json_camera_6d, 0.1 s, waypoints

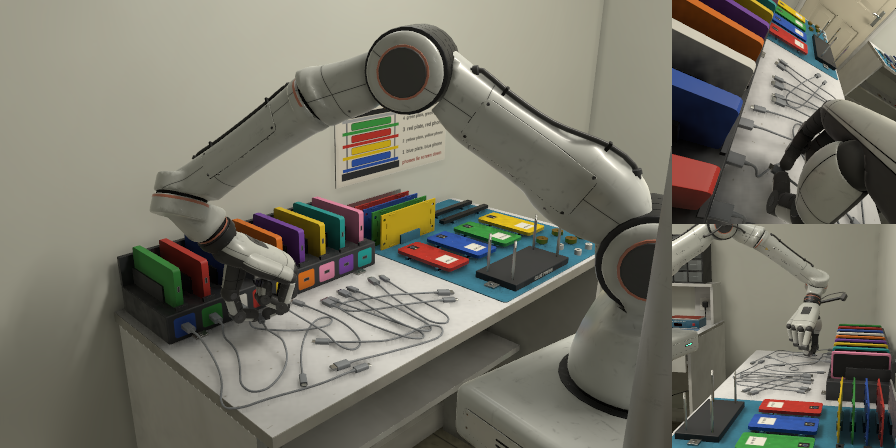R -133 175 1134, -3 94 35, 90 -13 42, 0, tips 27 52 155, 26 79 157, 9 64 89, -14 61 79, -31 59 72. Base. Camera 572, -2 -94 -34
{"arm": {"position": [-0.133, 0.175, 1.134], "rotation": [-0.438, -0.327, 0.837, 0.898, -0.131, 0.419], "gripper": 0.000, "thumb": [0.027, 0.052, 0.155], "index": [0.026, 0.079, 0.157], "middle": [0.009, 0.064, 0.089], "ring": [-0.014, 0.061, 0.079], "little": [-0.031, 0.059, 0.072]}, "base": [0.000, 0.000, 0.000]}

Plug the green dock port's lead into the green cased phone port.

{"arm": {"position": [-0.129, 0.201, 1.134], "rotation": [-0.434, -0.321, 0.842, 0.900, -0.175, 0.398], "gripper": 0.000, "thumb": [0.027, 0.079, 0.136], "index": [0.031, 0.054, 0.140], "middle": [0.009, 0.064, 0.089], "ring": [-0.015, 0.060, 0.080], "little": [-0.031, 0.059, 0.072]}, "base": [0.001, -0.001, 0.000]}
